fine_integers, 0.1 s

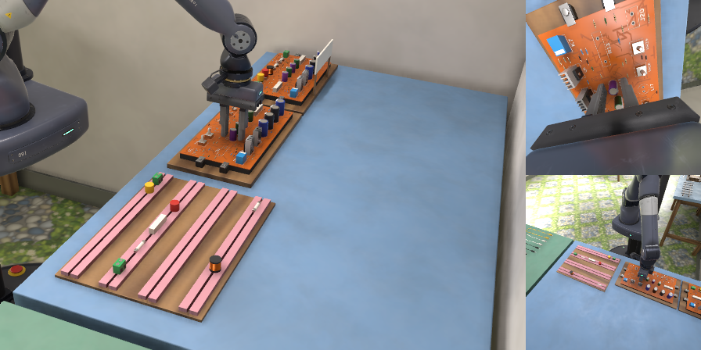R 435 322 38, 0 -1 -100, -98 -20 0, 29. Base. Camera 1107 -740 696, -41 75 -52, 85 52 6
43527,32171,3829,24279,-19822,28,2853,0,0,0

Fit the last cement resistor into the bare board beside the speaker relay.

43631,31960,5547,24281,-19824,18,2853,0,-2,0
